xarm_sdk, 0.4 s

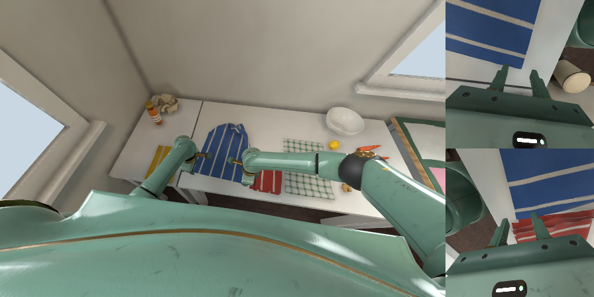R 339 -69 51, 0 -1 -100, 100 -7 0, 46. L 361 194 49, 0 0 -100, -100 9 0, 46. Base. Head 8 60. Camera 94 9 745, 50 7 -87, 14 -99 0
right.set_servo_cartesian([338.7, -69.2, 51.3, -179.9, 0.6, 86.2])
right.set_gripper_position(356)
left.set_servo_cartesian([360.6, 193.6, 48.7, -179.8, -0.2, -95.3])
left.set_gripper_position(352)
base.move(0.0, 0.0, 0.0)
head.move(8.0, 59.9)

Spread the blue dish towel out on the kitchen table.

right.set_servo_cartesian([336.2, -70.8, 40.4, -180.1, 0.6, 86.1])
left.set_servo_cartesian([358.6, 194.4, 38.6, -179.6, -0.1, -95.4])
base.move(0.0, -0.1, 0.0)
